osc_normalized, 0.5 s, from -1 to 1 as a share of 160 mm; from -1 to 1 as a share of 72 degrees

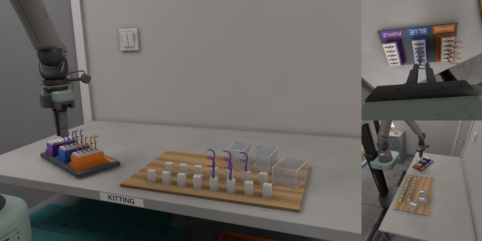R 429 93 100, -1 -2 -100, -42 -91 2, 19. Base. Camera -343 -639 359, 88 41 -23, 41 -91 -5

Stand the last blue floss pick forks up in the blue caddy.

[0.000, -0.001, -0.069, 0.000, 0.000, 0.000, 0.70, 0.000, 0.000, 0.000]
